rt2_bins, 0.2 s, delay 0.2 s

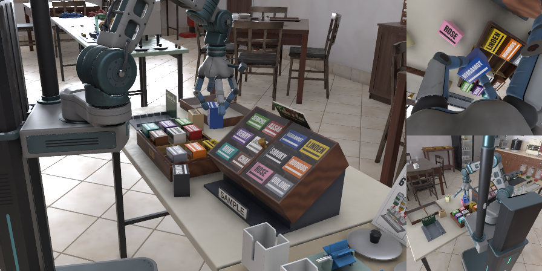R 452 66 182, 0 0 -100, -100 6 0, 39, tips 0 -30 157, 126 0 136, 0 28 158, -126 0 136. Base. Camera 173 -1215 594, 17 91 -37, 98 -18 1

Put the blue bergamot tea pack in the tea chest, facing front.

0 121 127 125 128 128 140 216 128 128 128 128 128 128 128 128 128 128 128 128 128 128 128
